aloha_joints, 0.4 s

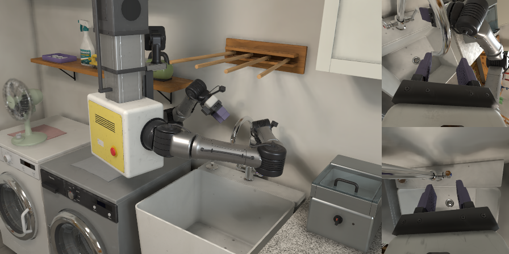R joints 82 59 -85 109 -108 58 -143, 575 -261 1057, 48 28 -83, 33 -94 -12, 44. L joints 70 -3 -52 116 -130 96 -103, 407 -158 1226, 38 -65 -66, -42 -76 50, 55. Torso joints 533. Base. Camera -752 -1268 1766, 62 71 -35, 76 -65 2
[1.220, -0.052, -0.915, 2.027, -2.271, 1.670, -1.803, 0.58, 1.430, 1.026, -1.476, 1.903, -1.876, 1.018, -2.500, 0.47, 0.533, 0.000, 0.000, 0.000]

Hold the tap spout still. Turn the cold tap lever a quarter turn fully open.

[1.194, -0.077, -0.978, 1.940, -2.327, 1.583, -1.839, 0.58, 1.376, 0.975, -1.492, 1.823, -1.913, 0.959, -2.516, 0.47, 0.533, 0.000, 0.000, 0.000]
